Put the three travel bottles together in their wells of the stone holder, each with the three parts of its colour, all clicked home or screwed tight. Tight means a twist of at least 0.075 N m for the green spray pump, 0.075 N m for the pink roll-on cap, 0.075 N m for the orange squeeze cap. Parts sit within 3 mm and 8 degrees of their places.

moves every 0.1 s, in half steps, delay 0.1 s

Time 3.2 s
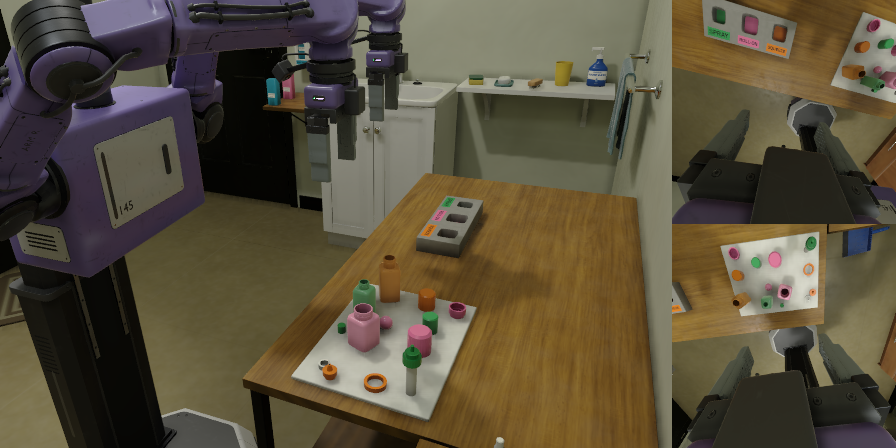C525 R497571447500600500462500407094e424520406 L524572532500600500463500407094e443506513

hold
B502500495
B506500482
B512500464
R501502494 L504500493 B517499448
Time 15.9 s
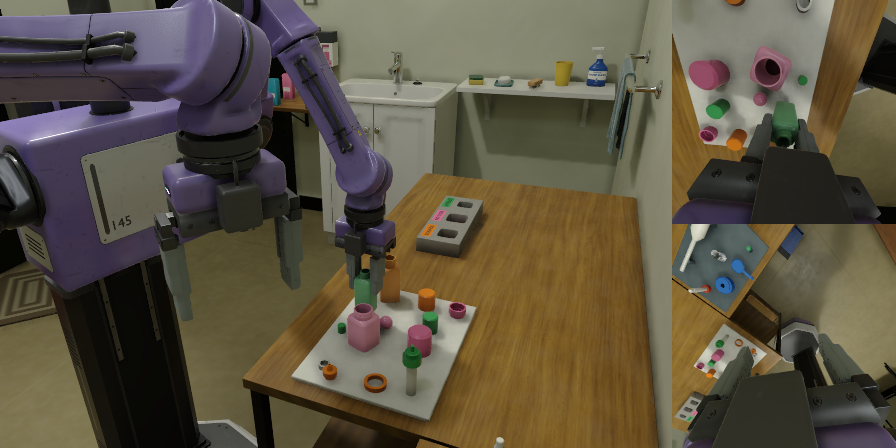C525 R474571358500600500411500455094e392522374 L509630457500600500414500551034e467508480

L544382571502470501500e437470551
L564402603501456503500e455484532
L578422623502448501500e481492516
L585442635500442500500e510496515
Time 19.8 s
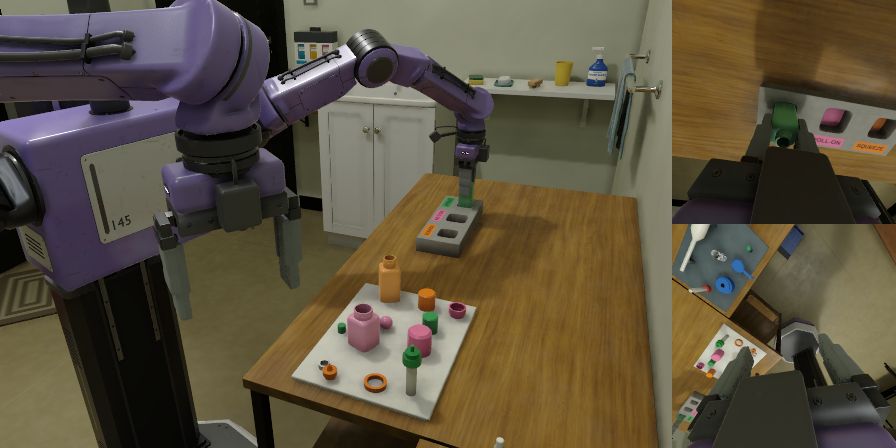C525 R474571358500600500411500455094e392522374 L579634570499600500457500410034e516542528

L500510500
hold
hold
hold
L500500500500500500510
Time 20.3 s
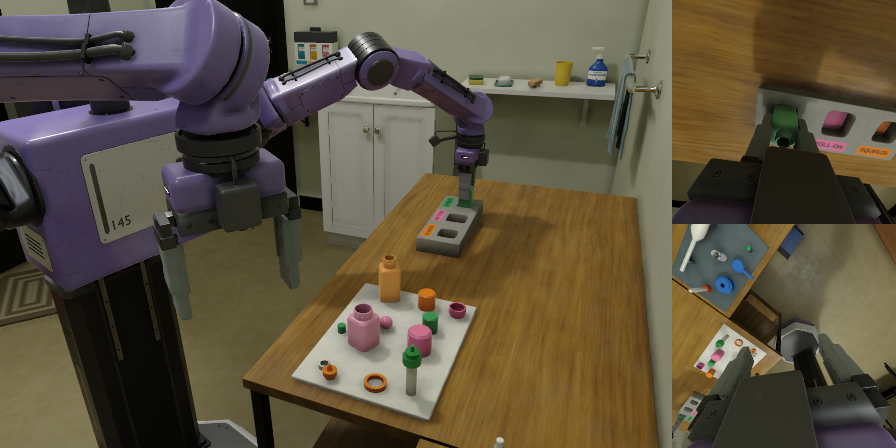C525 R474571358500600500411500455094e392522374 L579636570500600500457500410034e517544528

hold
hold
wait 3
L500482500
L500464500
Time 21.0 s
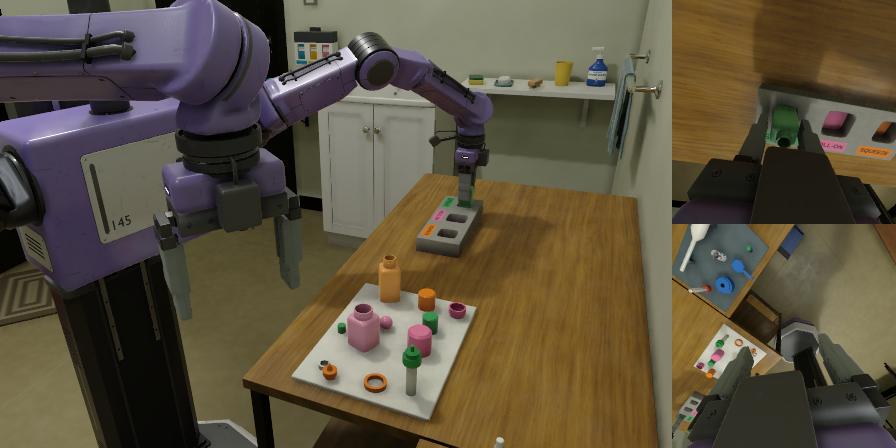C525 R474571358500600500411500455094e392522374 L579636570500600500457500410044e517544528

L500440500
L498430496500500500512
L488442481500502500500
L476464458500504500500
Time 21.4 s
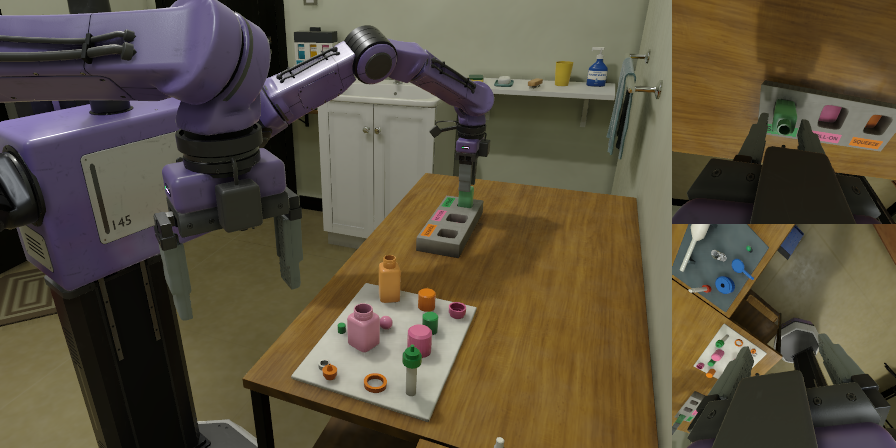C525 R474571358500600500411500455094e392522374 L580628570500600500457500410049e515540528

L456482422500506500500
L439490391500508500500e462428412
L424492366500510500500e452426397
L417494355500512500500
